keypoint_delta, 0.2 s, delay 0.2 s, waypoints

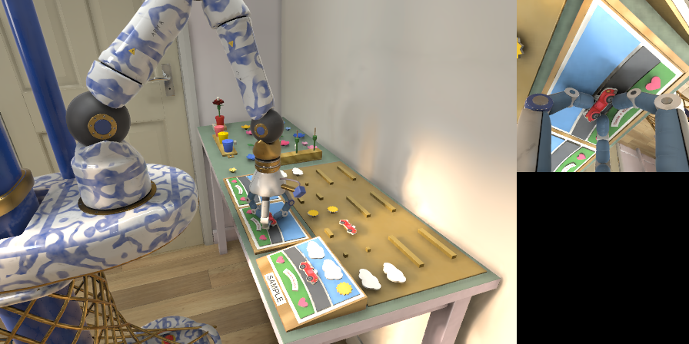R 12 465 662, -1 100 -1, -93 -1 -36, 28, tips 0 -22 133, 19 11 132, -18 10 132. Base. Camera 470, -1 44 90, 100 3 0

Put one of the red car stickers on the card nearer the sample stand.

R498500501514499502494501494t500494501i506503501m494504501 B500500500
